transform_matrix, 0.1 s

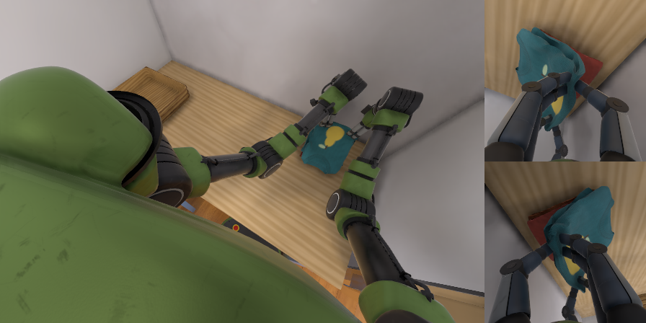R 697 -126 159, -7 13 -99, -98 18 9, 4, tips 0 -23 144, 12 -2 145, -12 -1 145. L 686 -6 159, -4 -14 -99, 92 37 -9, 2, tips 0 20 143, 12 2 145, -12 0 145. Base. Camera 88 34 734, 38 25 -89, 55 -84 0
right matrix: -0.188 -0.980 -0.070 0.697 -0.975 0.177 0.134 -0.126 -0.119 0.093 -0.989 0.159; gripper: 0.004; thumb: 0.000 -0.023 0.144; index: 0.012 -0.002 0.145; middle: -0.012 -0.001 0.145
left matrix: -0.378 0.925 -0.044 0.686 0.919 0.368 -0.144 -0.006 -0.117 -0.095 -0.989 0.159; gripper: 0.002; thumb: 0.000 0.020 0.143; index: 0.012 0.002 0.145; middle: -0.012 0.000 0.145
base: 0.000 0.000 0.000

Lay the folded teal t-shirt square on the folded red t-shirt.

right matrix: -0.190 -0.978 -0.090 0.704 -0.975 0.177 0.132 -0.126 -0.113 0.113 -0.987 0.147; gripper: 0.000; thumb: 0.000 -0.003 0.137; index: 0.012 -0.017 0.137; middle: -0.012 -0.016 0.137
left matrix: -0.380 0.923 -0.064 0.694 0.918 0.368 -0.146 -0.006 -0.111 -0.114 -0.987 0.148; gripper: 0.000; thumb: 0.000 0.001 0.136; index: 0.012 0.014 0.137; middle: -0.012 0.013 0.138
